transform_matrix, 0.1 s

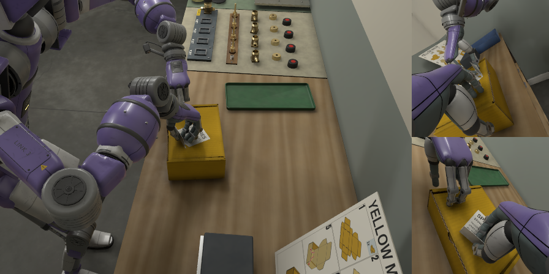R 472 -33 95, -8 -7 -99, 75 66 -10, 6, tips 17 38 122, 21 57 123, 4 61 124, -12 60 122. L 441 104 82, 8 -25 -97, -25 93 -26, 59, tips 15 -10 124, 23 -85 125, 4 -83 125, -10 -40 66. Base. Camera 589 -738 813, -5 70 -71, 100 8 1
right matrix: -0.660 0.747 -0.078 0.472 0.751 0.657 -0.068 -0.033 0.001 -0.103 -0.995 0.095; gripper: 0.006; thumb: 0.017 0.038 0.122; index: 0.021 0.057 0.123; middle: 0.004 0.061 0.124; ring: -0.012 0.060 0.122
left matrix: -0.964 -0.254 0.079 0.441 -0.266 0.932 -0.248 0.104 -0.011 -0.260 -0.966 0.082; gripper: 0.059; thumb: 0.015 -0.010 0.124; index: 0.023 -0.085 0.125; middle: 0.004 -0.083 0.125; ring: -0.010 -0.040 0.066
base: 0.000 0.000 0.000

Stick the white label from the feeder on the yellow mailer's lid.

right matrix: -0.658 0.749 -0.079 0.495 0.753 0.654 -0.070 -0.033 -0.001 -0.105 -0.994 0.089; gripper: 0.012; thumb: 0.014 0.029 0.125; index: 0.021 0.064 0.125; middle: 0.004 0.064 0.125; ring: -0.013 0.065 0.122
left matrix: -0.966 -0.253 0.060 0.440 -0.260 0.937 -0.232 0.105 0.003 -0.240 -0.971 0.075; gripper: 0.057; thumb: 0.015 -0.009 0.124; index: 0.024 -0.085 0.125; middle: 0.006 -0.079 0.126; ring: -0.010 -0.041 0.066
